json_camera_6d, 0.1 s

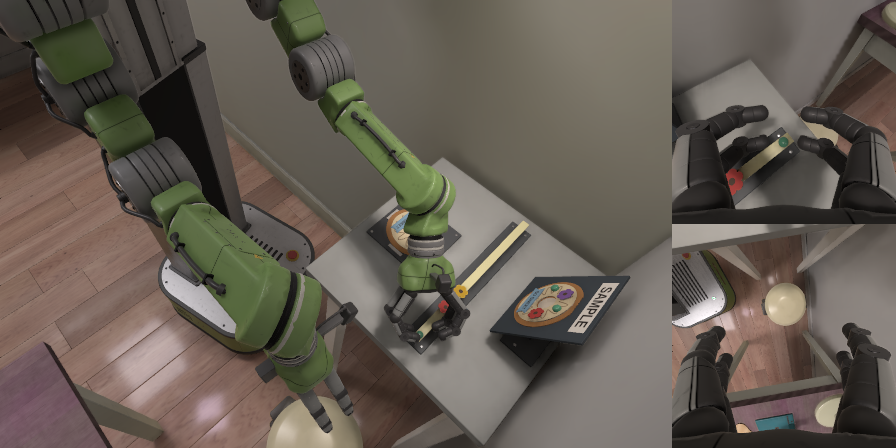R -43 221 618, 6 55 83, 59 65 -47, 126, tips 18 -74 147, 18 74 147, -18 74 147, -18 -74 147. L 156 197 726, 4 99 17, -99 6 -10, 31, tips 18 24 130, 18 -23 131, -18 -24 131, -18 23 131. Base. Camera 775, 5 -54 -84
{"right": {"position": [-0.043, 0.221, 0.618], "rotation": [0.802, -0.522, 0.289, 0.594, 0.653, -0.470], "gripper": 0.126, "thumb": [0.018, -0.074, 0.147], "index": [0.018, 0.074, 0.147], "middle": [-0.018, 0.074, 0.147], "ring": [-0.018, -0.074, 0.147]}, "left": {"position": [0.156, 0.197, 0.726], "rotation": [0.110, 0.162, -0.981, -0.993, 0.057, -0.102], "gripper": 0.031, "thumb": [0.018, 0.024, 0.130], "index": [0.018, -0.023, 0.131], "middle": [-0.018, -0.024, 0.131], "ring": [-0.018, 0.023, 0.131]}, "base": [0.000, 0.000, 0.000]}

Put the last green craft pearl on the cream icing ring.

{"right": {"position": [-0.043, 0.221, 0.618], "rotation": [0.802, -0.522, 0.289, 0.594, 0.653, -0.470], "gripper": 0.126, "thumb": [0.018, -0.074, 0.147], "index": [0.018, 0.074, 0.147], "middle": [-0.018, 0.074, 0.147], "ring": [-0.018, -0.074, 0.147]}, "left": {"position": [0.157, 0.204, 0.734], "rotation": [0.109, 0.160, -0.981, -0.993, 0.060, -0.101], "gripper": 0.032, "thumb": [0.018, 0.024, 0.130], "index": [0.018, -0.024, 0.131], "middle": [-0.018, -0.025, 0.131], "ring": [-0.018, 0.024, 0.131]}, "base": [0.000, 0.000, 0.000]}
